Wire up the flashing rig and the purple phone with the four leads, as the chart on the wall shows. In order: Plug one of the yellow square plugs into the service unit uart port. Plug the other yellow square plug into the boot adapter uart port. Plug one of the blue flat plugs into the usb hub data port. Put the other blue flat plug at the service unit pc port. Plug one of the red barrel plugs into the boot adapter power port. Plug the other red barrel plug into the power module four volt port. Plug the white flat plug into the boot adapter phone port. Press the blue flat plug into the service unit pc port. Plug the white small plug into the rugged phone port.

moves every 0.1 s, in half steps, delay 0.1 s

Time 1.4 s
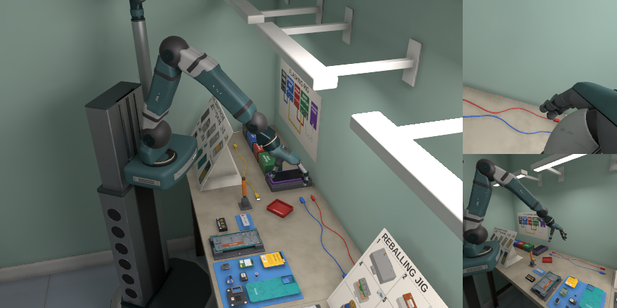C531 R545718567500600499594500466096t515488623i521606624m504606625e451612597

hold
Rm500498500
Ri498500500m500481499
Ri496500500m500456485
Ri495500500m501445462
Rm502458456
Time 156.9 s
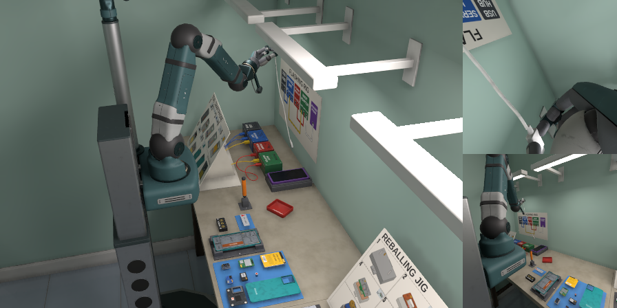C531 R546639674590460518479497598006t518531609i518556610m506546563e462598584

R548500374500524500500
R548502374500524500500
R548502374500526498500
R546502374500526498500
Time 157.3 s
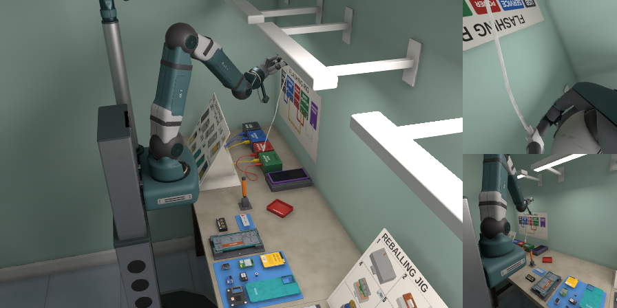C531 R555640647591459502496498600006t518531609i518556610m506546563e459596575

R544500373500526500500
R542502371500528500500
R539502370500528500500
R537502370500530500500
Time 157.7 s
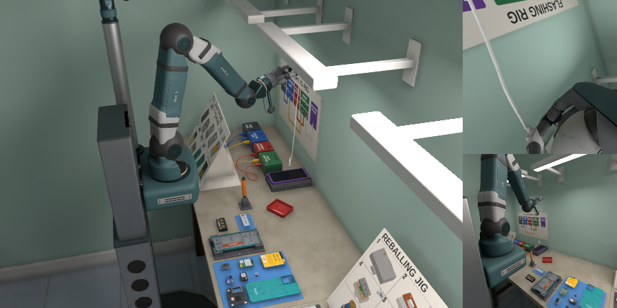C531 R562640620590459485516498599006t518531609i518556610m506546563e456594569

R535504369498530499500
R530504367498530499500
R528504368500530500500
R525506371500530500500
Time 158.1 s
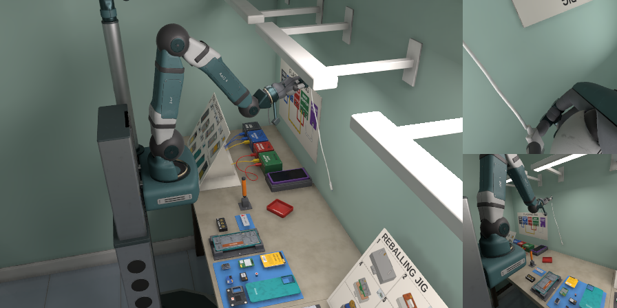C531 R568641592584458467536500593006t518531609i518556610m506546563e455594565

R524506375500530500500
R521508382500528500500
R517512389500526500500
R511516397500524500500
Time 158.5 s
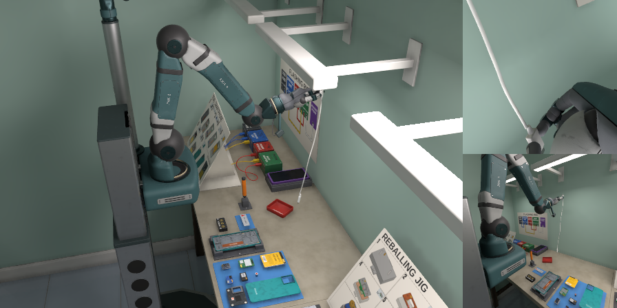C531 R571643568576457451554500584006t518531609i518556610m506546563e457594563

R506518404500522500500
R502520411500520500500
R500520420500518500500
R498520429500516500500
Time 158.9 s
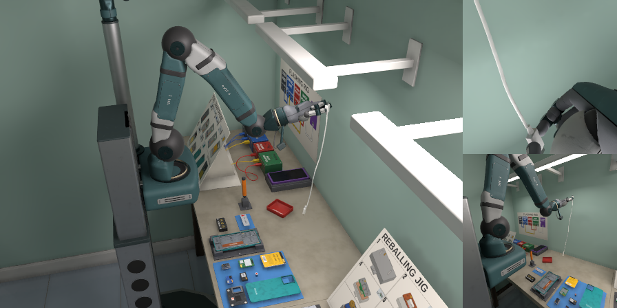C531 R571646551569457442564500577006t518531609i518556610m506546563e462595560

R497520435500514500500
R499516443502512500500t500518487i506476480
R498514449502512500500t499516489i505478482
R498510457500510500500t499512491i504481485m500500499
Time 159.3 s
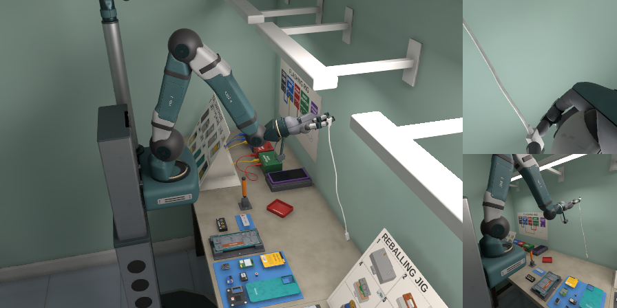C531 R571650539563457435571500570006t518530609i518556610m506546563e466596558

R499508467500508500500t498507494i503484489
R499506480
hold
hold
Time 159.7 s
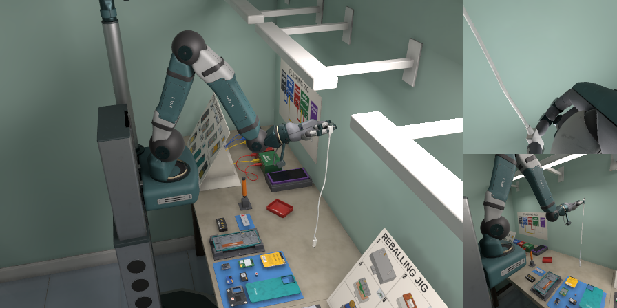C531 R570652533560457433574500567006t517531608i519556610m506546562e468597557

hold
hold
hold
hold
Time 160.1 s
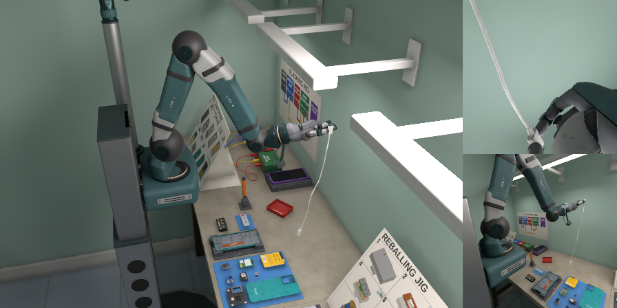C531 R570652533560457433575500567005t516531608i519556610m506546562e468597557

hold
hold
hold
hold
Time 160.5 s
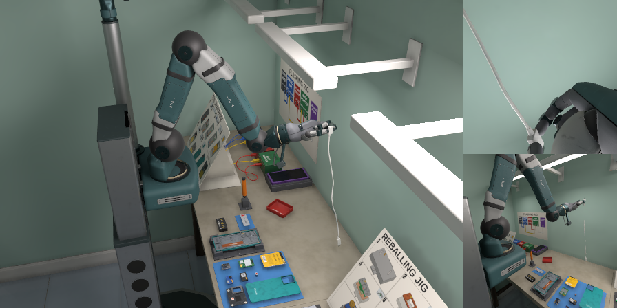C531 R570652533560457433575500567005t516531608i519556610m506546562e468596557

hold
hold
Rt501506495m500499501
hold
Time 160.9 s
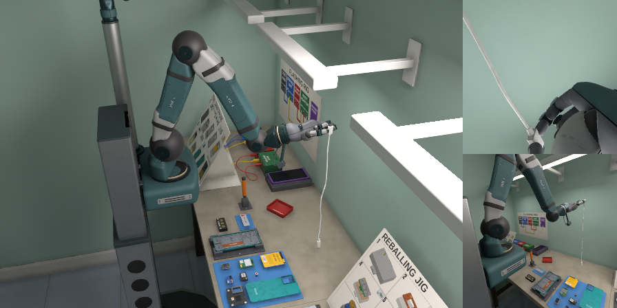C531 R570652533560457433575500567005t516531608i519556610m506546562e468596557

hold
hold
hold
hold
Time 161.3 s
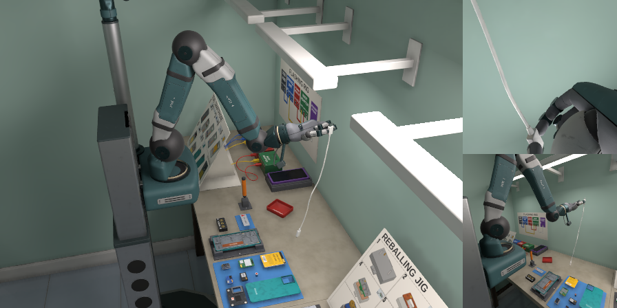C531 R570652533560457433575500567005t517531608i519556610m506545563e468596557

hold
hold
hold
hold
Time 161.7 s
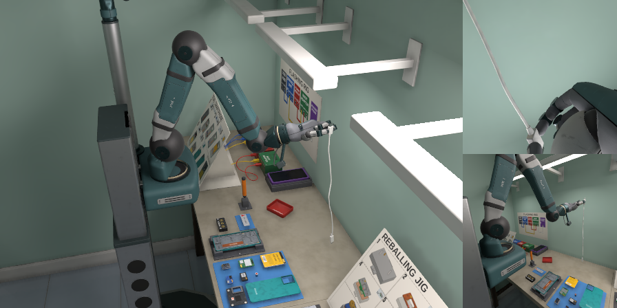C531 R570652533560457433575500567005t517531608i519556610m506545563e468596557

hold
hold
hold
hold
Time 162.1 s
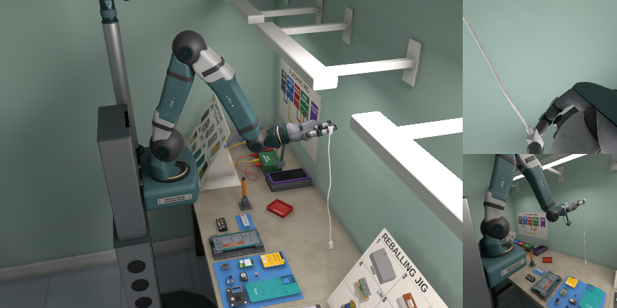C531 R570652533560457433575500567005t517531608i519556610m506545563e468596557

hold
hold
hold
hold
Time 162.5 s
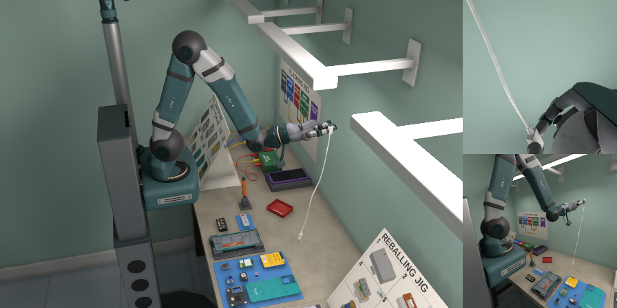C531 R570652533560457433575500567005t517531608i519556610m506545563e468596557

hold
hold
hold
hold
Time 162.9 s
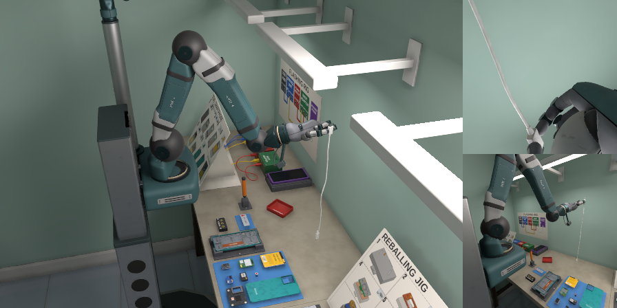C531 R570652533560457433575500567005t517531608i519556610m506545563e468596557

hold
hold
hold
hold
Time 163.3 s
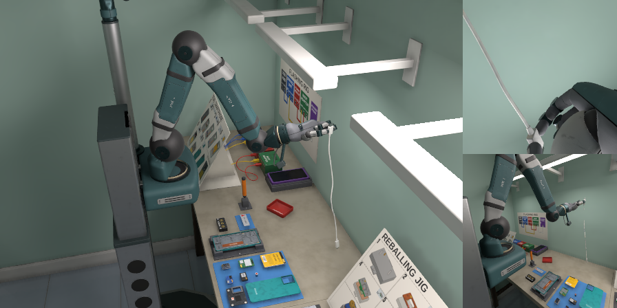C531 R570652533560457433575500567005t517531608i519556610m506545563e468596557

hold
hold
hold
hold
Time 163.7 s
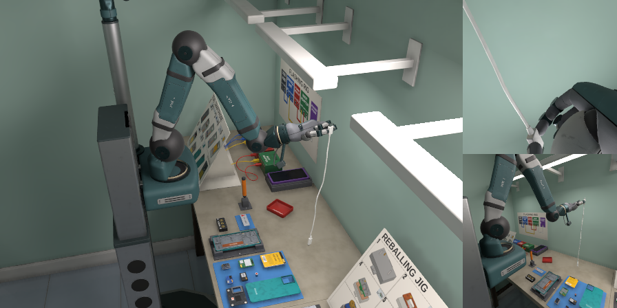C531 R570652533560457433575500567005t517531608i519556610m506545563e468596557

hold
hold
hold
hold
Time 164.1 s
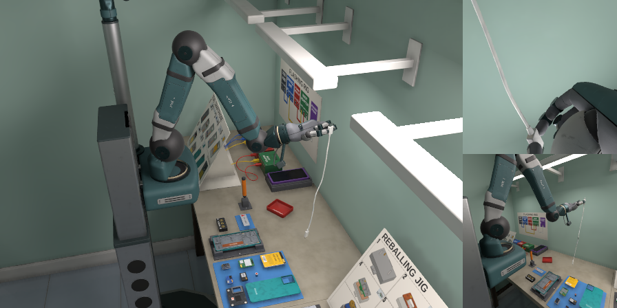C531 R570652533560457433575500567005t517531608i519556610m506545563e468596557

hold
hold
hold
Rt501506495i502484488
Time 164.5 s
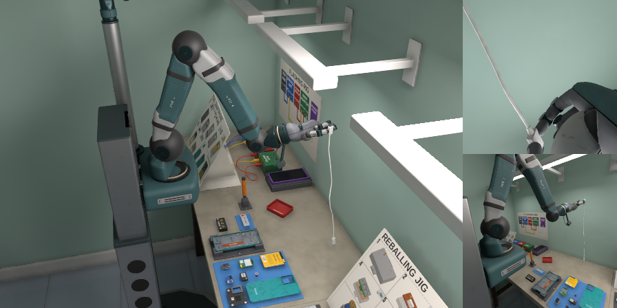C531 R570652533560457433575500567005t517531608i519556610m506545563e468596557

hold
hold
hold
hold
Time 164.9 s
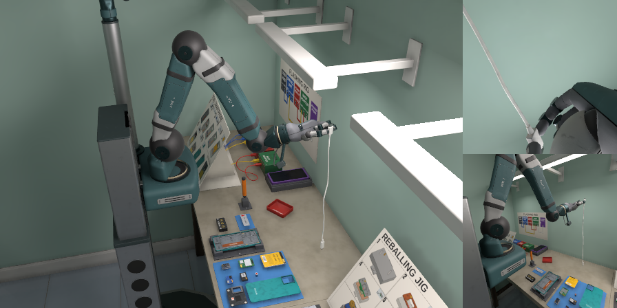C531 R570652533560457433575500567005t518530609i520556609m506545563e468596557

hold
hold
hold
hold
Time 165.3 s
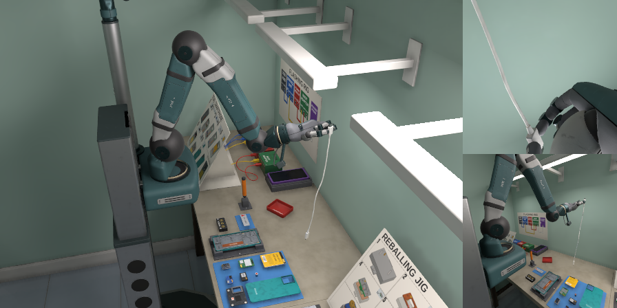C531 R570652533560457433575500567005t518530609i520556609m506545563e468596557

hold
hold
hold
hold
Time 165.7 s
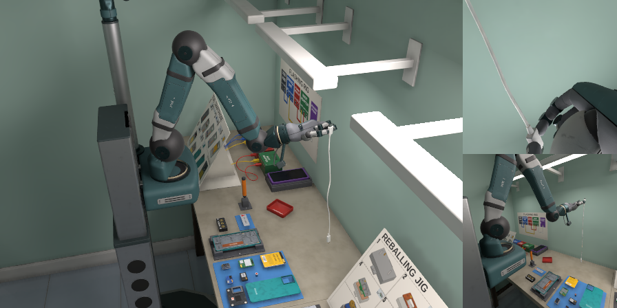C531 R570652533560457433575500567005t518530609i520556609m506545563e468596557

hold
hold
hold
hold
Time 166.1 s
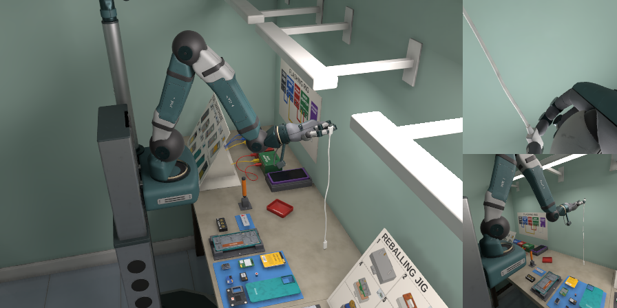C531 R570652533560457433575500567005t518530609i520556609m506545563e468596557

hold
hold
hold
hold
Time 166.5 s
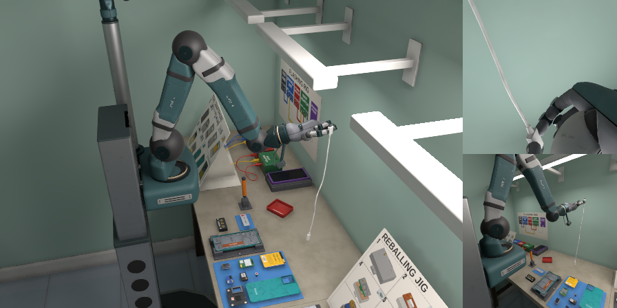C531 R570652533560457433575500567005t518530609i520556609m506545563e468596557

hold
R507522494500502500500
R515546486
R530562479502502501500
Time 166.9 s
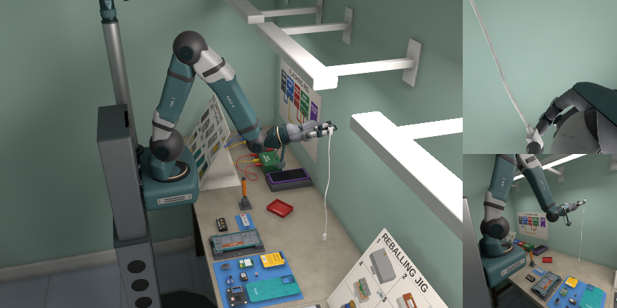C531 R572656531560457432575500566005t518530609i520556609m506545563e474599556

R541566474504502501500
R549564472505502503500t501508495i503483488
R554560477507500504500t501510493i503482486
R553560490511496504500t501513492i504480484
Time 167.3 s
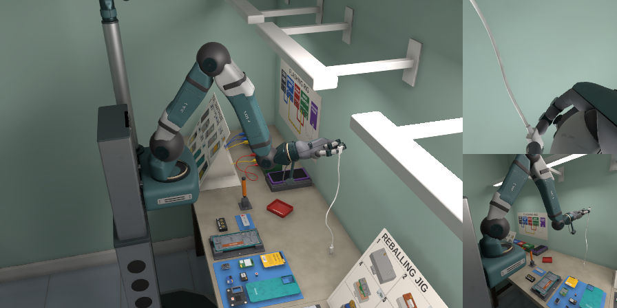C531 R582671526559461430576498565005t518530609i518556609m506545563e490608552

R549564507514494505500t501516490i505479483
R535566527517490510500t501518488i506477480
R519564545519486512500t501520487i506476479
R503560555522484513500
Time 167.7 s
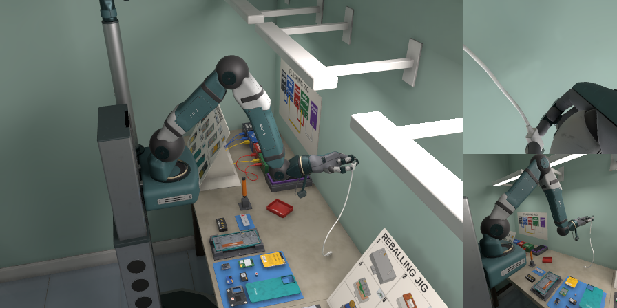C531 R590685530566473430571494570005t519530609i518556609m506545563e500615552

R495560559520486514500t501518489i506477481
R490560562518486516500t501517489
R488558562518486516500t500513492i505480485m500501499
R486556561518486516500t499508494i504484488
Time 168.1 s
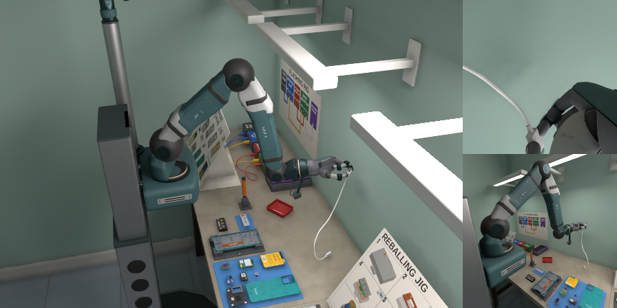C531 R589699543575491435564491576005t519530609i518556609m506545562e503618557

R488556560519486518500t499507495i503485489
R488554562517488519500
R486554563515488519500t499508494i503484488
R484556563515488519500t499507495i503485489m500500501
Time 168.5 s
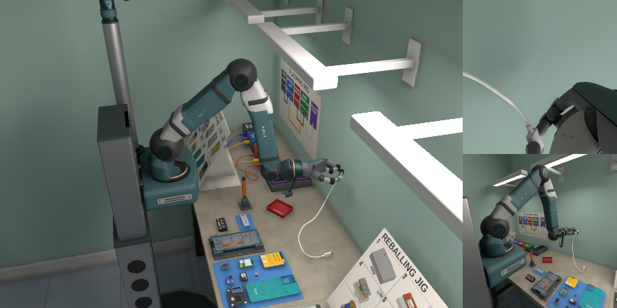C531 R587710555581507442559489580006t518530609i519556609m506546562e506620562

R484556561515488521500t500509494i503483487
R486554561515490521500t500512492i504481485
R486554561516490523500t500514491i505479484
R484554563514490525500t500516489i505478481
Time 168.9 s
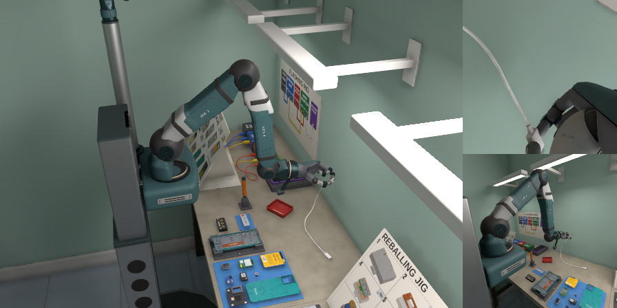C531 R583725570582529451554489584006t518530609i518556609m506546563e508623568

R484554563512490526500t500519488i506476480
R484556561513492528500t501520487i506475479
R484556561513494528500
R484556561511494528500i506476479
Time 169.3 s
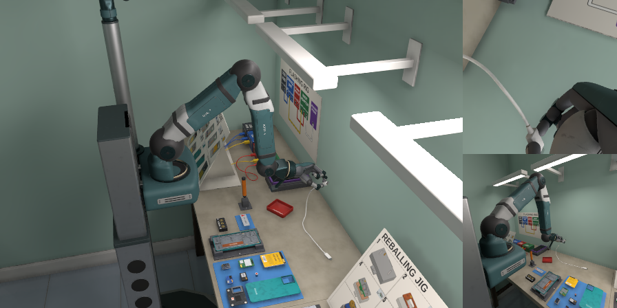C531 R580738583577549460551491586006t518530609i519556609m506546563e509625575

R486556561509494531500
R487556559507496531500
R489556556506498534500
R492556551506500534500
